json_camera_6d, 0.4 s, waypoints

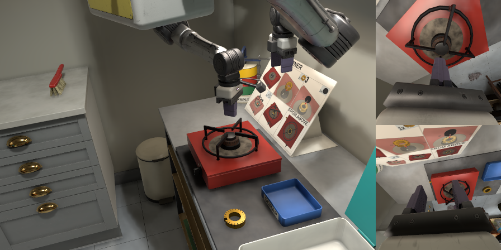R 323 -206 1099, 10 86 49, 26 46 -85, 57. L 142 -43 1058, 10 87 49, -51 47 -72, 0. Base. Camera 1460, -10 -87 -49
{"right": {"position": [0.323, -0.206, 1.099], "rotation": [0.962, -0.209, 0.176, 0.256, 0.456, -0.852], "gripper": 0.057}, "left": {"position": [0.142, -0.043, 1.058], "rotation": [0.853, 0.181, -0.489, -0.512, 0.468, -0.721], "gripper": 0.000}, "base": [0.000, 0.000, 0.000]}

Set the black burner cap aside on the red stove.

{"right": {"position": [0.323, -0.206, 1.099], "rotation": [0.962, -0.209, 0.177, 0.256, 0.456, -0.852], "gripper": 0.057}, "left": {"position": [0.172, 0.007, 1.054], "rotation": [0.854, 0.181, -0.488, -0.511, 0.468, -0.721], "gripper": 0.023}, "base": [0.000, 0.000, 0.000]}
